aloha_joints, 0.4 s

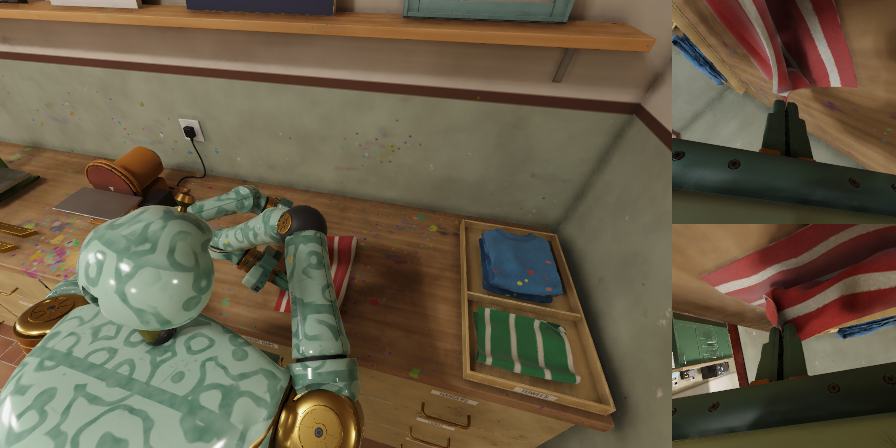R joints 127 -21 -125 83 -115 141 -56, 416 -42 57, -1 -83 -56, 100 -3 3, 2. L joints 88 29 -77 81 115 -47 -161, 650 3 65, 29 -80 -53, 61 58 -54, 2. Torso joints 219. Base. Camera -9 -299 738, 70 23 -68, 30 -95 -1
[1.540, 0.514, -1.339, 1.416, 2.010, -0.821, -2.803, 0.02, 2.208, -0.361, -2.182, 1.440, -2.015, 2.467, -0.986, 0.02, 0.219, 0.000, 0.000, 0.000]

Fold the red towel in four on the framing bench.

[1.539, 0.490, -1.336, 1.403, 1.995, -0.807, -2.800, 0.00, 2.211, -0.324, -2.179, 1.486, -2.019, 2.454, -0.963, 0.00, 0.219, 0.000, 0.000, 0.000]
